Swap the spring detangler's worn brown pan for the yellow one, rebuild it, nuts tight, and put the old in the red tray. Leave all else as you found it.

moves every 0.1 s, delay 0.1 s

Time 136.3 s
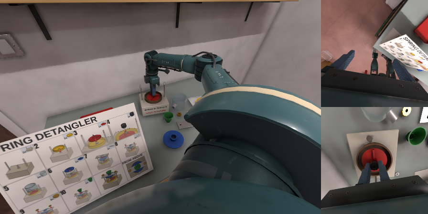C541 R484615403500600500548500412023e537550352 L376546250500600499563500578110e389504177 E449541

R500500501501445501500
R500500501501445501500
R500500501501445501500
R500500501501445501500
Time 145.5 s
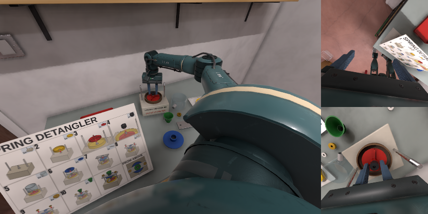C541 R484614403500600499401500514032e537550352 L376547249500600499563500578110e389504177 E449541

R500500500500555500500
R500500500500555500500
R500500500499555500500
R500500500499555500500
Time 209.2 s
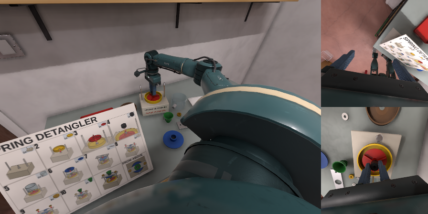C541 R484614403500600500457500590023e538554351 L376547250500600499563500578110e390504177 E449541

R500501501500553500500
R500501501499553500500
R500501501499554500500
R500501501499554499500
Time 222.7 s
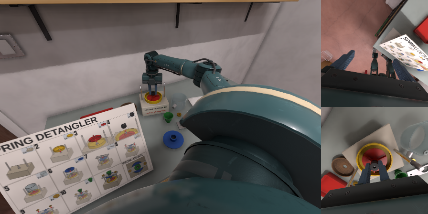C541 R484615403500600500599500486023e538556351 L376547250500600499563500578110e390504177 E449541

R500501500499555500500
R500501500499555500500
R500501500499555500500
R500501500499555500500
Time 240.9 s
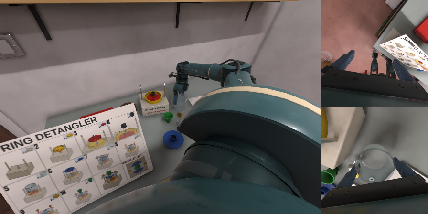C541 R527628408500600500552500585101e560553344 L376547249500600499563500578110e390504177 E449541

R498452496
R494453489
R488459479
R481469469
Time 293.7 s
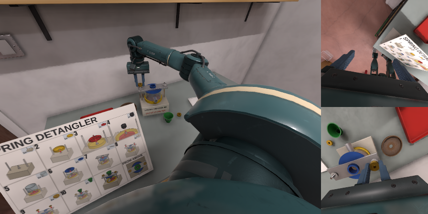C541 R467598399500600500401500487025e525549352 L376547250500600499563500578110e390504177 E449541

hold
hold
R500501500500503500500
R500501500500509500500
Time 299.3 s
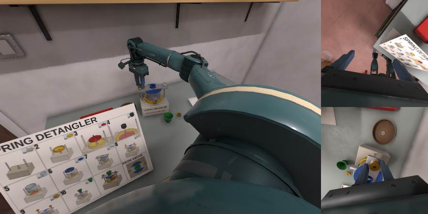C541 R467599399500600500421500561034e525550352 L376547250500600499563500578110e390504177 E449541

R500500500500445501500
R500501500500445501500
R500501500501445500500
R500500500501449500486
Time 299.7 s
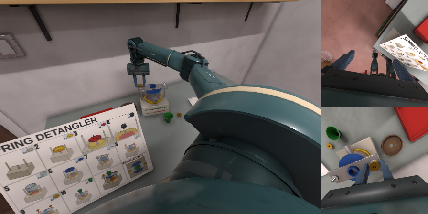C541 R467599399500600500402500483034e525550352 L376547250500600499563500578110e390504177 E449541

R500499500500471500500
R500500500500498500500
R500500500500526500500
R500500500500546500500
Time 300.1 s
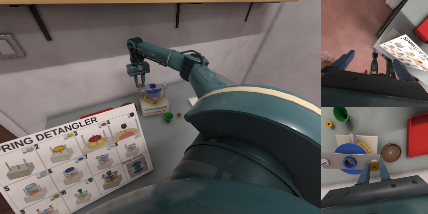C541 R467599399500600500410500456025e525549352 L376547250500600499563500578110e390504177 E449541

R500500500500554500495
R500500500499555500500
R500500500499555500500
R500500500499555500500
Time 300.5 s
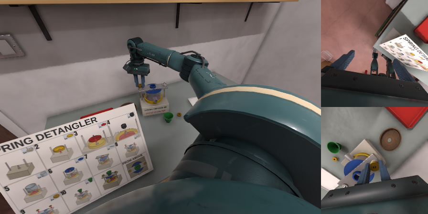C541 R467599399500600500406500535025e525550352 L376547250500600499563500578110e390504177 E449541

R500500500499555500500
R500500500499555499500
R500500500499555499500
R500500500499556499500
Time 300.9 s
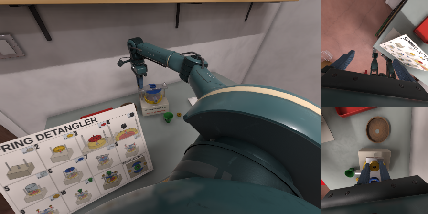C541 R467599399500600500462500593025e525551352 L376547250500600499563500578110e390504177 E449541

R500500500499556499500
R500500500499555499500
R500500500499555500500
R500500500500555500500
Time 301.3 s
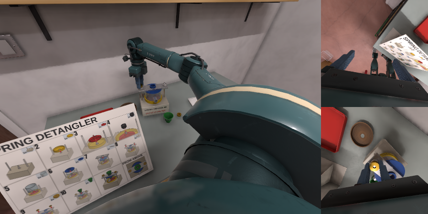C541 R467599399500600500544500590025e524551352 L376547250500600499563500578110e390504177 E449541

R500500500499555500500
R500500500499555500500
R500500500499555500500
R500500500499555500500
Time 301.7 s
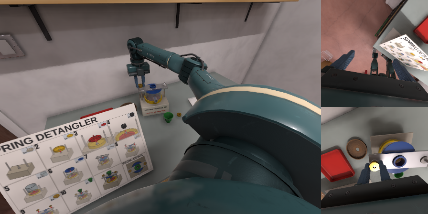C541 R467599399500600500596500528025e524552352 L376547250500600499563500578110e390504177 E449541

R500500500499555499500
R500500500499556499500
R500500500499556500500
R500500500500555500500
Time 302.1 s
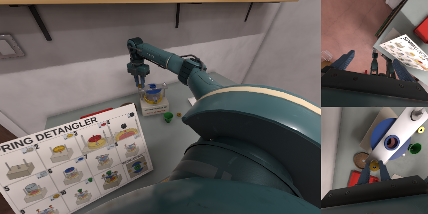C541 R467599399500600500585500447025e524553352 L376547250500600499563500578110e389504177 E449541

R500500500499555499500e499498500
R500501500499555500500
R500501500499555500500
R500501500499552499500
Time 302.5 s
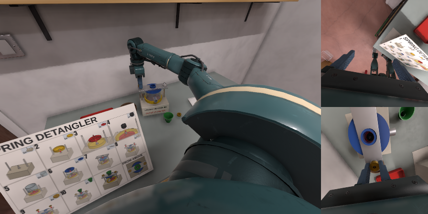C541 R467599399500600500517500402025e524553352 L376547250500600499563500578110e390504177 E449541

R500500500499532500500
R500500500499511500500
hold
hold
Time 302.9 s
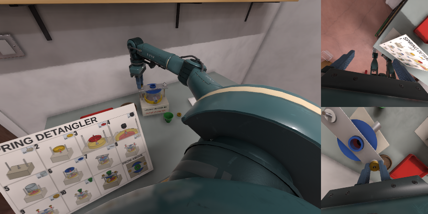C541 R467599399500600500478500402025e524554352 L376547250500600499563500578110e390504177 E449541

R500500500500497500510
R500500500500491500509
R500501500500473500500
R500500500500454500500
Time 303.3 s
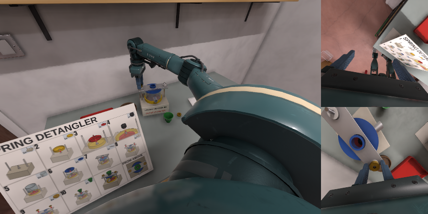C541 R467599399500600501490501401034e524554352 L376547250500600499563500578110e390504177 E449541

R500500500500446500500
R500500500500445500500
R500500500500445500500
R500499500500445501500
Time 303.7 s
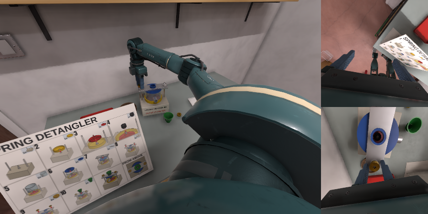C541 R467599399500600500565500424034e524553352 L376547250500600499563500578110e390504177 E449541

R500500500500445501500
R500500500501445500500
R500500500501445500500
R500500500500445501500
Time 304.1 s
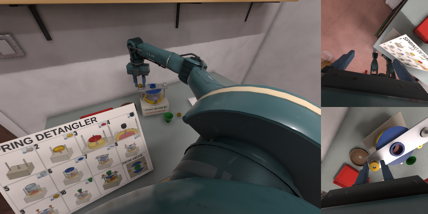C541 R467599399500600500600500497034e524552352 L376547250500600499563500578110e390504177 E449541

R500500500500445501500
R500500500501445500500
R500500500501444500500
R500500500500445501500
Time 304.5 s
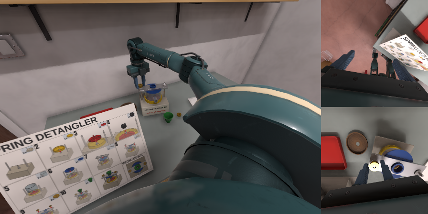C541 R467599399500600500569499572034e524551352 L376547250500600499563500578110e390504177 E449541

R500500500500445501500
R500500500500445500500
R500500500501445500500
R500500500501445500500
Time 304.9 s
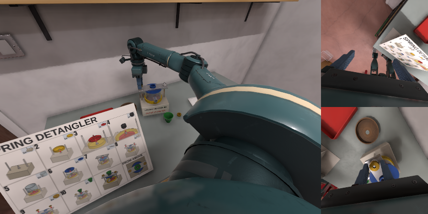C541 R467599399500600500493500600034e524551352 L376547250500600499563500578110e390504177 E449541

R500500500500445500500
R499500500500445500500
R499500500500444501500
R500499500500444501500
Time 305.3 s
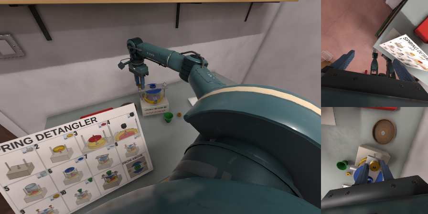C541 R467599399500600500421500562034e525550352 L376547250500600499563500578110e390504177 E449541

R501500500500445500500
R500500500501445500500
R500500500501445500500
R500500500500449500486
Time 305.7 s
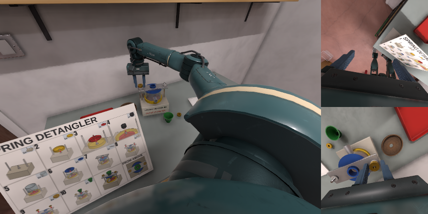C541 R467599399500600500402500482034e525550352 L376547250500600499563500578110e390504177 E449541

R500500500500471500500
R500500500500498500500
R500500500500526500500
R500500500500546500500
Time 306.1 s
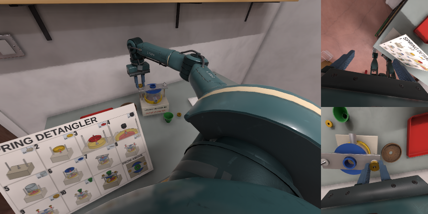C541 R467599399500600500410500456025e525549352 L376547250500600499563500578110e390504177 E449541

R500500500499554500495
R500500500499555500500
R500500500500555500500
R500500500500555500500
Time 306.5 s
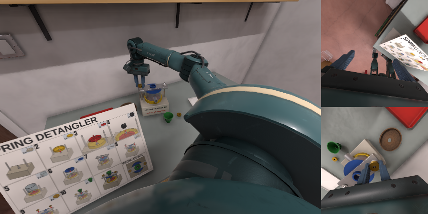C541 R467599399500600500406500534025e525550352 L376547250500600499563500578110e390504177 E449541

R500500500499555500500
R500500500499555500500
R500500500499555499500
R500500500499556499500
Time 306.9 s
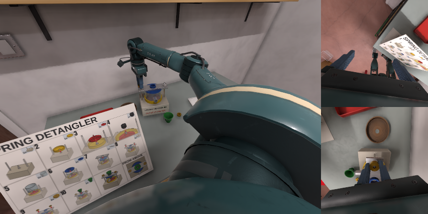C541 R467599399500600500462500593025e525551352 L376547250500600499563500578110e390504177 E449541

R500500500499556500500
R500500500499555500500
R500500500499555499500
R500500500499555499500
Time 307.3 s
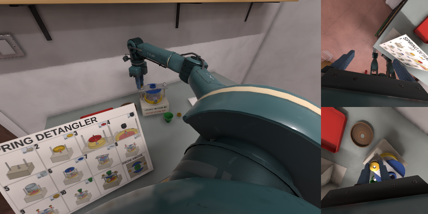C541 R467599399500600500544500590025e525552352 L376547250500600499563500578110e390504177 E449541

R500500500499555500500
R500500500499555500500
R500500500499555500500
R500500500499556500500
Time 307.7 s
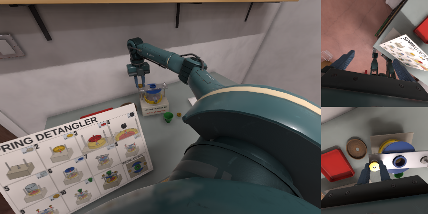C541 R467599399500600500596500528025e524552352 L376547250500600499563500578110e390504177 E449541

R500500500499556500500
R500500500499555500500
R500501500499555499500
R500501500499555499500e499498500
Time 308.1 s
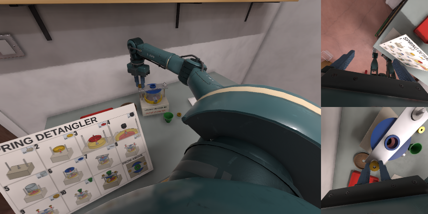C541 R467599399500600500585500447025e524553352 L376547250500600499563500578110e390504177 E449541

R500501500499555499500
R500501500499555499500
R500501500499555499500
R500501500499552500500
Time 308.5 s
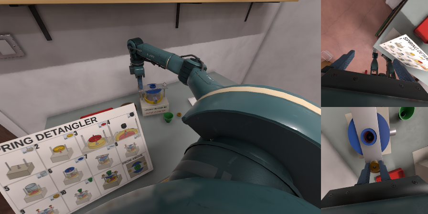C541 R467599399500600500518500402025e524553352 L376547250500600499563500578110e390504177 E449541

R500501500499533500500
hold
hold
hold
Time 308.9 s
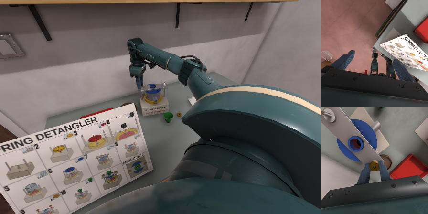C541 R467599399500600501478500402025e524554352 L376547250500600499563500578110e390504177 E449541

R500501500499497500510
R500500500500491500509
R500500500500473500500
R500500500500454500500
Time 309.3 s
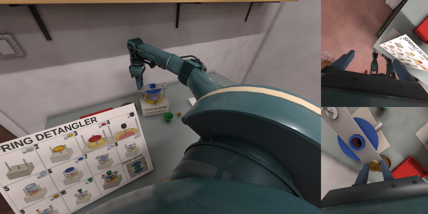C541 R467599399500600501490501401034e524554352 L376547250500600499563500578110e390504177 E449541

R500500500500446500500
R500500500500445500500
R500499500500445501500
R500499500500445501500
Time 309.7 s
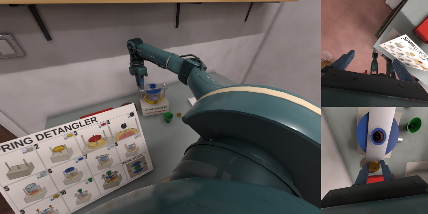C541 R467600399500600500565500424034e524553352 L376547250500600499563500578110e390504177 E449541

R500500500501445500500
R500501500501445500500
R500500500500445501500
R500500500500445501500
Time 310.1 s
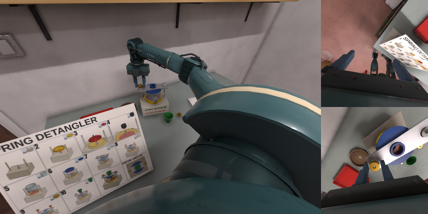C541 R467600399500600500600500496034e524552352 L376547250500600499563500578110e390504177 E449541

R500500500501444500500
R500499500501444500500
R500499500500445501500
R500500500500445501500
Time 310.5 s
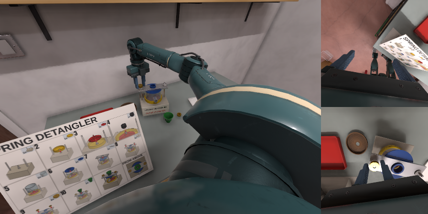C541 R467599399500600500569500572034e524551352 L376547250500600499563500578110e390504177 E449541

R500501500500445500500
R500500500501445500500
R500500500501445500500
R500500500500445500500
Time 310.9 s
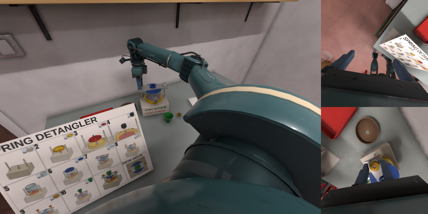C541 R467599399500600500493500600034e525551352 L376547250500600499563500578110e390504177 E449541

R499500500500445501500
R499500500500445501500
R500500500500445500500
R500500500501444500500
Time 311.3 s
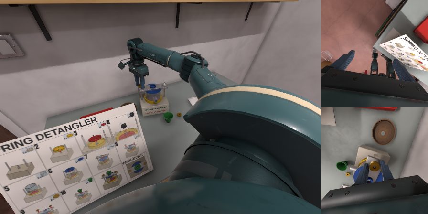C541 R467600399500600500421500562034e525550352 L376547250500600499563500578110e390504177 E449541

R500500500501444500500
R501500500500445500500
R501500500500445500500
R500500500500449500486
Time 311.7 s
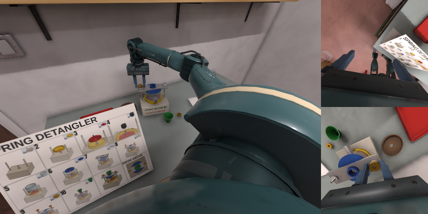C541 R467600399500600500402500482034e525550352 L376547250500600499563500578110e390504177 E449541

R500500500500471500500
R500500500500498500500
R500500500500526500500
R500500500500546500500
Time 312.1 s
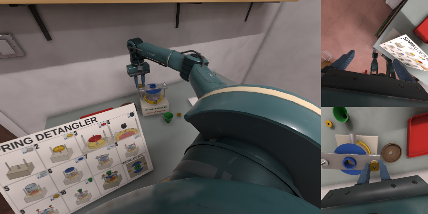C541 R467599399500600500410500456025e525549352 L376547250500600499563500578110e390504177 E449541

R500500500500554500494
R500500500499555500500
R500500500499555500500
R500500500499555500500
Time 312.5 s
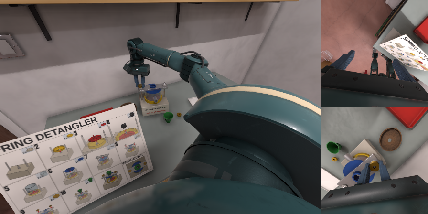C541 R467600399500600500406500535025e525550352 L376547250500600499563500578110e390504177 E449541

R500500500499555500500
R500500500499555499500
R500500500499555499500
R500500500499556499500
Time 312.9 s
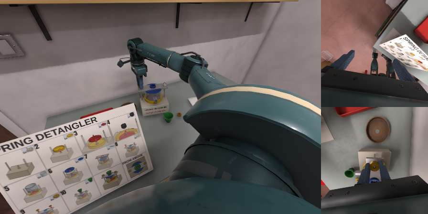C541 R467600399500600500462500593025e525551352 L376547250500600499563500578110e390504177 E449541

R500500500499556499500
R500500500499555500500
R500500500499555500500
R500500500499555500500
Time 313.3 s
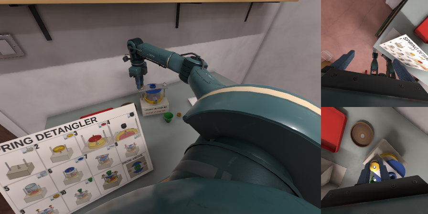C541 R467600399500600500544500590025e524552352 L376547250500600499563500578110e390504177 E449541

R500500500499555500500
R500500500499555500500
R500500500499555500500
R500500500499556500500
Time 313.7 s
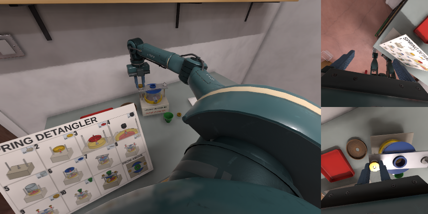C541 R467600399500600501596500528025e524552352 L376547250500600499563500578110e390504177 E449541

R500500500499556500500
R500500500499555500500
R500500500499555500500
R500500500499555500500e500499500
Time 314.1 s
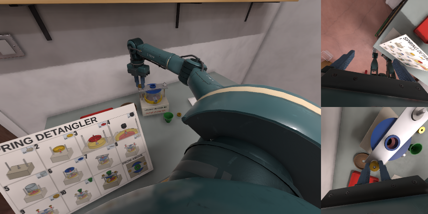C541 R467600399500600501585500447025e524553352 L376547250500600499563500578110e390504177 E449541

R500500500499555500500
R500501500499555500500
R500501500499555499500
R500501500499552499500
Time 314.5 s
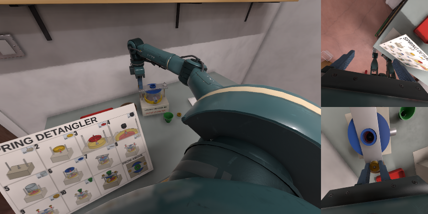C541 R467600399500600501518501402025e524554352 L376547250500600499563500578110e390504177 E449541

R500501500499532500500
R500500500499511500500
hold
hold
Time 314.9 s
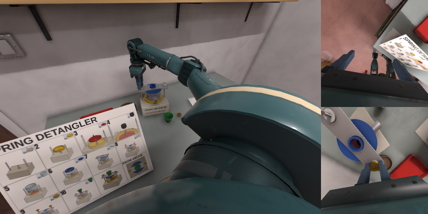C541 R467600399500600501478501402025e524554352 L376547250500600499563500578110e390504177 E449541

R500500500499497500510
R500500500499491500509
R500500500499473500500
R500501500500454501500
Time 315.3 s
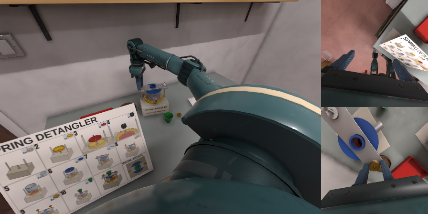C541 R467600399500600500490500401034e524554352 L376547250500600499563500578110e390504177 E449541

R500500500500446501500
R500500500500445500500
R500500500501445500500
R500500500501445501500
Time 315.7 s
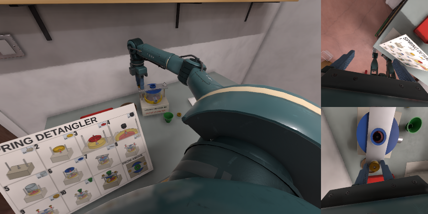C541 R467600399500600500565500424034e524553352 L376547250500600499563500578110e390504177 E449541

R500499500500445501500
R500500500500445500500
R500500500501445500500
R500500500501445501500
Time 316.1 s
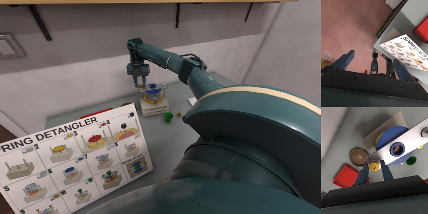C541 R467600399500600500600500496034e524552352 L376547250500600499563500578110e390504177 E449541

R500500500500444501500
R500500500500444500500
R499500500501445500500
R499500500501445500500
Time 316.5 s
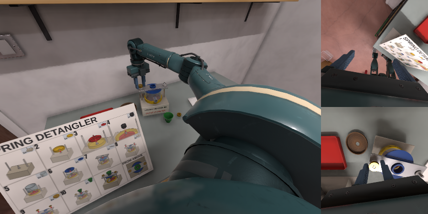C541 R467600399500600500569500572034e524552352 L376547250500600499563500578110e390504177 E449541

R500500500500445500500
R500500500500445501500
R500500500500445501500
R501500500500445500500
